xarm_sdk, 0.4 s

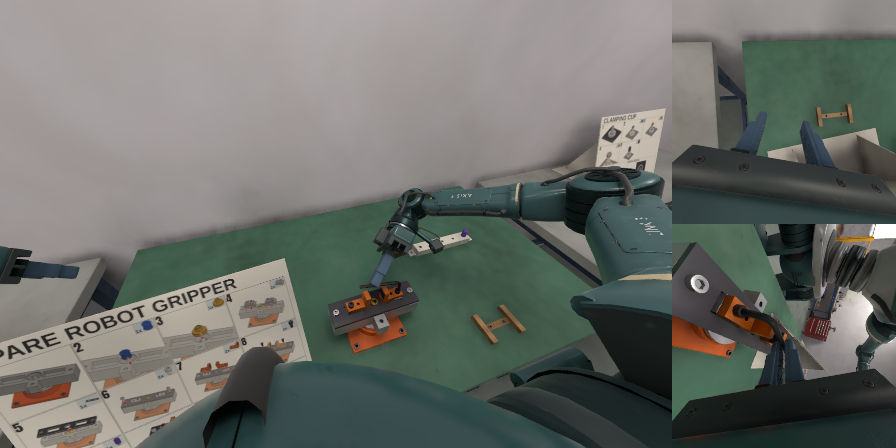R 347 -189 998, -57 69 -44, -52 11 85, 5. L 467 376 1104, 47 -15 -87, -30 -95 1, 48. Base. Head -17 43. Camera 109 -24 1426, 70 -22 -68, -29 -96 0
right.set_servo_cartesian([346.8, -189.4, 997.6, 117.3, 17.1, -132.0])
right.set_gripper_position(41)
left.set_servo_cartesian([466.7, 375.7, 1104.0, 179.5, -29.5, -17.0])
left.set_gripper_position(368)
base.move(0.0, 0.0, 0.0)
head.move(-17.1, 42.9)

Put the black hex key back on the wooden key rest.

right.set_servo_cartesian([349.4, -190.1, 997.7, 117.2, 17.2, -135.6])
right.set_gripper_position(0)
base.move(0.0, -0.2, 0.0)
